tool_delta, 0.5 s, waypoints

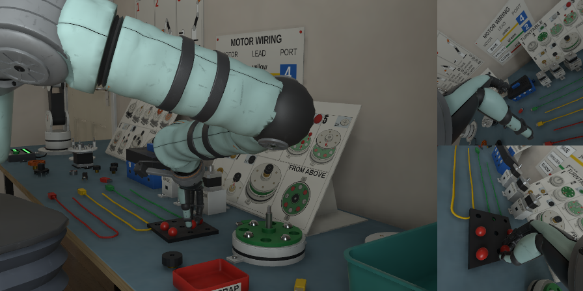R -55 307 937, 0 100 0, 28 0 96, 11, tips 13 26 105, 20 49 106, 5 50 105. L -338 -26 1176, 0 100 -1, -64 -1 -76, 81, tips 13 10 103, 18 -89 104, 3 -90 105. Base. Camera 339, 0 16 99, 100 0 0

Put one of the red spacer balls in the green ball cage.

R415469454500500522489t501510497i499494498m500496498 L501500500 B500500500
